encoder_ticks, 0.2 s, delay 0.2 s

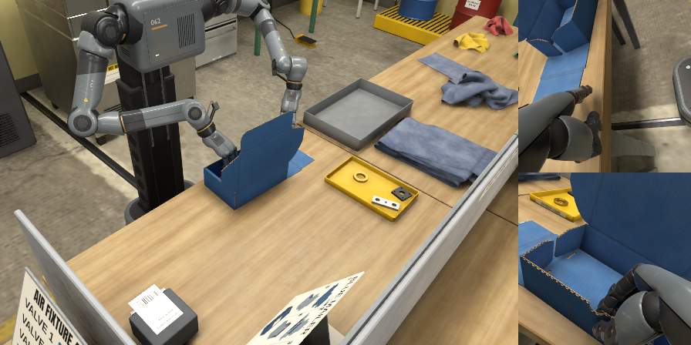R joints 9 35 -55 122 4 -68 66, 434 -29 875, -8 24 -97, 99 11 -5, 0, tips 17 39 123, 24 54 123, 6 52 124, -13 50 121. L joints -23 70 -9 124 66 -57 -30, 354 354 852, -15 24 -96, -55 78 28, 51, tips 27 -82 94, 34 -146 93, 6 -153 101, -22 -144 97. Torso joints 734. Base. Camera 1296 -775 1804, -52 55 -65, 69 72 5
2150,2448,1425,3431,2089,1279,2800,0,17,39,123,24,54,123,6,52,124,-13,50,121,1782,2842,1943,3464,2804,1404,1708,51,27,-82,94,34,-146,93,6,-153,101,-22,-144,97,734,0,0,2048

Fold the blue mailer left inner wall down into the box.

2281,2414,1523,3407,2391,1093,2757,0,21,64,110,23,40,118,6,45,120,-13,47,119,1812,2841,1928,3447,2818,1393,1689,50,27,-82,94,34,-145,94,6,-153,101,-22,-144,97,734,0,0,2048
